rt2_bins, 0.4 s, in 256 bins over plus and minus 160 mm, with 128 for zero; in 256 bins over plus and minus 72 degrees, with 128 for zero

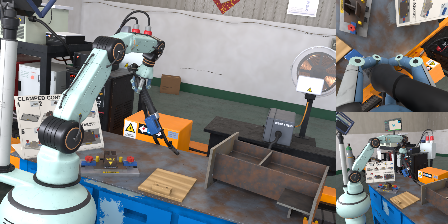R 581 -15 1236, 3 26 -97, 92 38 13, 2, tips 0 -15 132, 5 -4 133, -4 -3 134. Base. Camera -1007 -732 1624, 91 31 -26, 36 -93 13

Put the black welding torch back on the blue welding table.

0 166 117 101 121 129 112 231 128 129 128 128 128 128 128 128 128 128 128 128
